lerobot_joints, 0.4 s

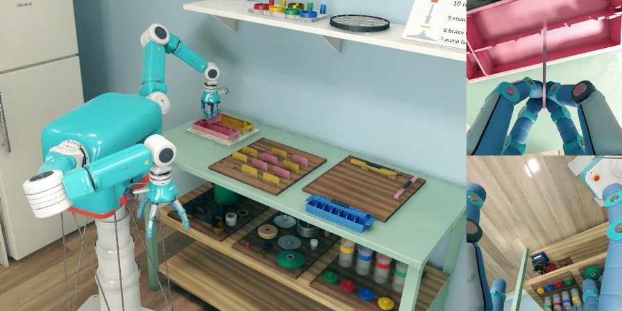R joints 86 82 -61 117 109 -98 -34, 391 -314 206, 0 0 -100, 0 100 0, 126, tips 0 -73 123, 72 0 123, 0 72 123, -72 0 123. L joints 41 145 -87 113 -51 53 -22, 120 652 110, 0 0 -100, 97 23 0, 1, tips 0 7 122, 7 0 122, 0 -7 122, -7 0 122. Torso joints 398. Base. Camera 989 -1382 1006, -31 84 -44, 93 36 2
{"right_j1.pos": 86.0, "right_j2.pos": 81.9, "right_j3.pos": -60.6, "right_j4.pos": 116.5, "right_j5.pos": 108.8, "right_j6.pos": -98.2, "right_j7.pos": -33.9, "right_grip.pos": 100, "right_thumb_x.pos": 0.0, "right_thumb_y.pos": -72.6, "right_thumb_z.pos": 123.2, "right_index_x.pos": 72.4, "right_index_y.pos": 0.0, "right_index_z.pos": 123.3, "right_middle_x.pos": 0.0, "right_middle_y.pos": 72.4, "right_middle_z.pos": 123.3, "right_ring_x.pos": -72.4, "right_ring_y.pos": 0.0, "right_ring_z.pos": 123.3, "left_j1.pos": 41.4, "left_j2.pos": 145.5, "left_j3.pos": -87.2, "left_j4.pos": 112.6, "left_j5.pos": -51.4, "left_j6.pos": 52.8, "left_j7.pos": -22.2, "left_grip.pos": 0, "left_thumb_x.pos": 0.0, "left_thumb_y.pos": 6.8, "left_thumb_z.pos": 121.6, "left_index_x.pos": 7.0, "left_index_y.pos": 0.0, "left_index_z.pos": 121.8, "left_middle_x.pos": 0.0, "left_middle_y.pos": -7.1, "left_middle_z.pos": 122.0, "left_ring_x.pos": -7.2, "left_ring_y.pos": 0.0, "left_ring_z.pos": 122.0, "t1.pos": 397.5, "forward.pos": 0.0, "left.pos": 0.0, "turn_left.pos": 0.0}

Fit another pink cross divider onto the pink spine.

{"right_j1.pos": 86.0, "right_j2.pos": 81.9, "right_j3.pos": -60.6, "right_j4.pos": 116.5, "right_j5.pos": 108.8, "right_j6.pos": -98.2, "right_j7.pos": -33.9, "right_grip.pos": 100, "right_thumb_x.pos": 0.0, "right_thumb_y.pos": -72.5, "right_thumb_z.pos": 123.2, "right_index_x.pos": 72.3, "right_index_y.pos": 0.0, "right_index_z.pos": 123.3, "right_middle_x.pos": 0.0, "right_middle_y.pos": 72.3, "right_middle_z.pos": 123.3, "right_ring_x.pos": -72.3, "right_ring_y.pos": 0.0, "right_ring_z.pos": 123.3, "left_j1.pos": 41.6, "left_j2.pos": 144.3, "left_j3.pos": -95.6, "left_j4.pos": 105.7, "left_j5.pos": -46.6, "left_j6.pos": 50.6, "left_j7.pos": -21.1, "left_grip.pos": 0, "left_thumb_x.pos": 0.0, "left_thumb_y.pos": -12.1, "left_thumb_z.pos": 108.6, "left_index_x.pos": -20.0, "left_index_y.pos": -2.0, "left_index_z.pos": 100.8, "left_middle_x.pos": 0.0, "left_middle_y.pos": 21.1, "left_middle_z.pos": 99.8, "left_ring_x.pos": 18.8, "left_ring_y.pos": -2.0, "left_ring_z.pos": 101.0, "t1.pos": 397.6, "forward.pos": -0.1, "left.pos": 0.0, "turn_left.pos": 0.0}
